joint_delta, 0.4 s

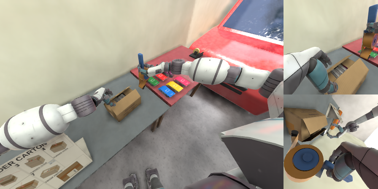R joints 71 64 -81 103 -6 27 -15, 710 -174 335, 87 49 -11, -50 86 -7, 16, tips 21 40 153, 31 76 154, 6 76 154. L joints 57 56 -74 131 17 -64 100, 555 90 214, 15 -41 -90, -98 -17 -8, 70, tips 21 -13 153, 30 -103 154, 5 -103 154. Torso joints 557. Base. Head -14 52. Camera 118 -19 770, 60 -15 -78, -25 -97 0

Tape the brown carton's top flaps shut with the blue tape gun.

R501503499502499500501485t498524491i499483494m500491496 L500500500500500500500501t500500500i500500500m500500500 B500500500 E499500
